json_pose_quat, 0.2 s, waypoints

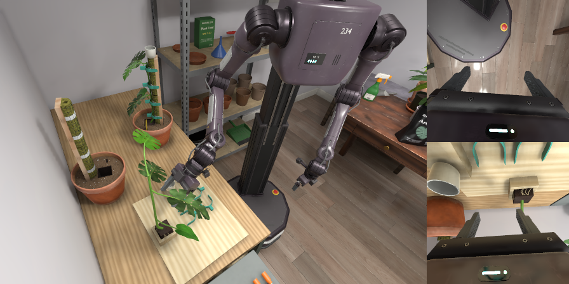R 358 -537 903, 37 -63 -68, 85 52 -2, 74. L 141 167 667, -27 9 -96, -44 88 20, 110. Base. Camera 870 -473 1665, -72 12 -68, 9 99 8
{"right": {"position": [0.358, -0.537, 0.903], "rotation": [0.343, 0.445, 0.801, -0.206], "gripper": 0.074}, "left": {"position": [0.141, 0.167, 0.667], "rotation": [0.119, 0.238, -0.961, -0.076], "gripper": 0.110}, "base": [0.000, 0.000, 0.000]}

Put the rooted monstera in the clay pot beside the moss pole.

{"right": {"position": [0.398, -0.516, 0.895], "rotation": [0.318, 0.450, 0.814, -0.183]}, "left": {"position": [0.141, 0.168, 0.666]}}
